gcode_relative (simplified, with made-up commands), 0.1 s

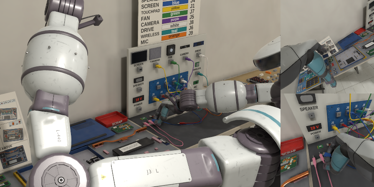R 949 -231 4, 35 46 -82, 78 -62 -1, 6, tips 24 39 132, 27 75 135, 9 55 91. L 609 461 482, 0 0 -100, -100 0 0, 119, tips 21 14 152, 30 -130 154, 6 -130 154. Base. Camera -397 959 887, 72 -58 -38, -63 -78 1

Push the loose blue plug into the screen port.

T1 G91 G1 X0.0 Y0.0 Z0.0 A0.0 B0.0 C0.0 S0.0
T1 M100 (middle) 0.0 0.1 -2.4
